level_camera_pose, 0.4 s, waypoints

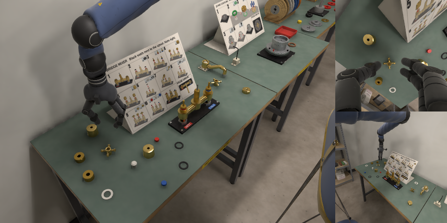R -227 699 694, 1 100 -1, 100 -1 -4, 50, tips 0 -37 176, 15 35 178, -15 35 178. Camera 844, 0 69 73, 100 0 0
R443675423501600499600499496050t500500500i500500500m500500500

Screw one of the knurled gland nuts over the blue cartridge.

R413694406500600499599501515051
